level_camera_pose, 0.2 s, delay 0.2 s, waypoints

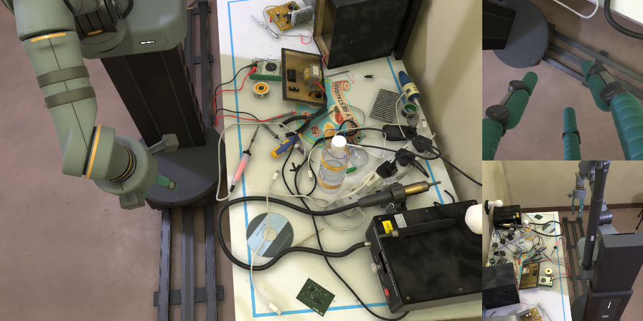R -247 716 393, 2 94 33, 95 8 -30, 61. Base. Camera 1671, -8 85 52, 100 9 0
R438679348502594533595508470061 B500500500

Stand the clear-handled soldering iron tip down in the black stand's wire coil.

R456692361510587549586518452045
